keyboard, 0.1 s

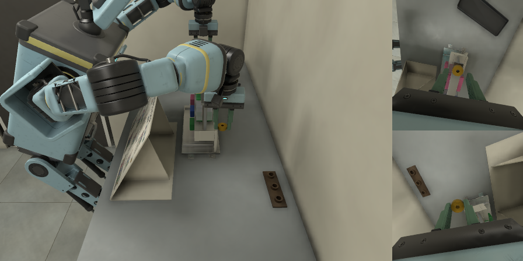R 78 486 670, 0 100 -1, -100 0 9, 28. L 26 415 1083, 0 100 0, 100 0 0, 41. Base. Camera 690, 0 60 80, 100 0 0

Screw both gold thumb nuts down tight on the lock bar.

R> a7 r12 w17 q1 x9
